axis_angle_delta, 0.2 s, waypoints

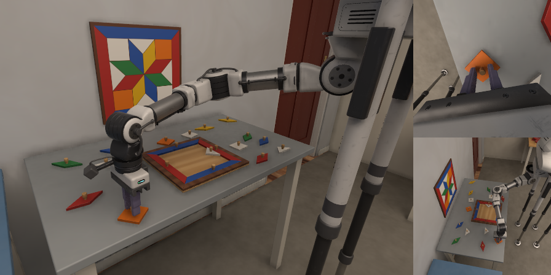R 463 542 29, 1 0 -100, 100 10 1, 26. Base. Camera -56 736 449, 70 -60 -38, -64 -77 3

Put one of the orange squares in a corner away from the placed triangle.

position: 0.0 0.0 0.0; gripper: 0.0
base: 0.0 0.0 0.0
